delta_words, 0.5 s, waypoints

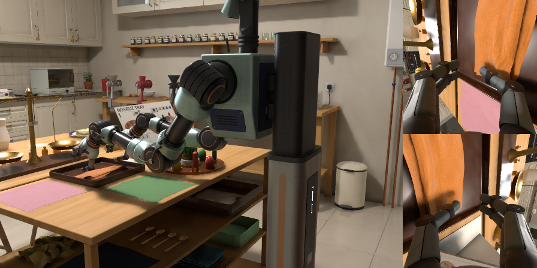R -394 399 1696, -68 69 25, -59 -72 38, 35, tips 0 -26 145, 12 26 147, -12 26 147. L -493 399 1535, -52 69 50, 59 72 -37, 36, tips 0 27 146, 12 -26 146, -12 -26 146. Base. Camera 1226, 0 18 98, 100 0 0

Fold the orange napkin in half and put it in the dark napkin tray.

R left 2 down 28 away 1 tipaway 0 close 1t500499500i500500500m500499500 L left 2 down 27 away 1 tipright 1i500501500m500500500 B500500500
